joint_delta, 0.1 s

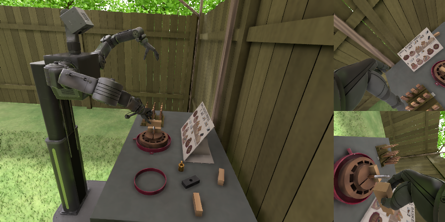R joints 89 32 -121 115 21 -28 22, 469 4 218, 57 4 -82, -7 100 0, 24, tips 13 21 104, 20 57 105, 5 57 105, -8 35 48, -18 34 44. L joints 13 112 12 114 104 -71 29, 429 374 560, 0 0 -100, -100 0 0, 81, tips 13 10 103, 18 -89 104, 3 -90 105, -11 -90 102, -24 -88 86. Torso joints 852. Base. Camera 575 -981 715, 0 92 -39, 100 2 5

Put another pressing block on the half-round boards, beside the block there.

R470416539475497412547485t501511497i499495499m500494498r500501499l500501499 L500499499500499500500500 B500500500
